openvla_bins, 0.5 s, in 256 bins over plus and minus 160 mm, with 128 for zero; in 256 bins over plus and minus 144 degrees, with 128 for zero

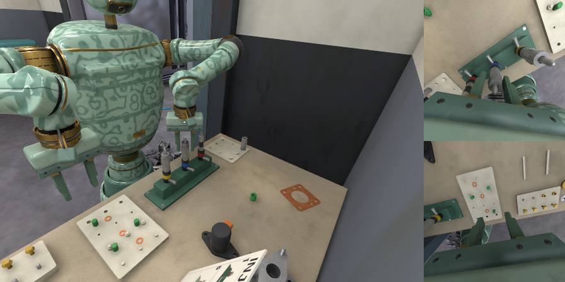R -286 101 448, -6 85 52, -63 38 -68, 45. L -90 21 704, -5 85 52, -100 0 -10, 36. Base. Camera 543, 6 -85 -52

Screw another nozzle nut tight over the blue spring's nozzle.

128 128 128 128 128 128 104 128 128 128 131 83 100 83 128 128 128
